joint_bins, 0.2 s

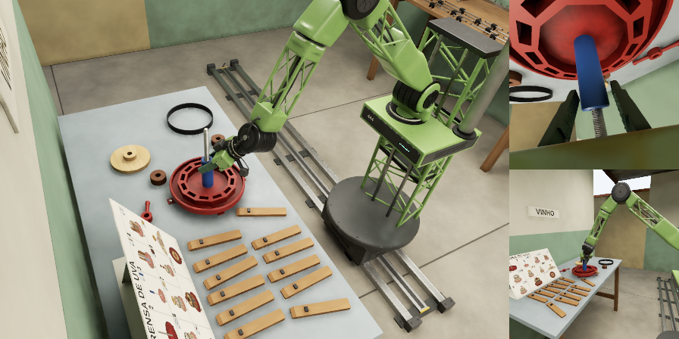R joints -7 44 108 -95 35 139, 943 -26 923, 50 -51 -71, 71 70 0, 54. Torso joints 638. Base. Camera 1268 846 1819, -37 -61 -70, -89 45 7

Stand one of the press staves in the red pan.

126 125 130 131 129 126 133 128 128 128 128
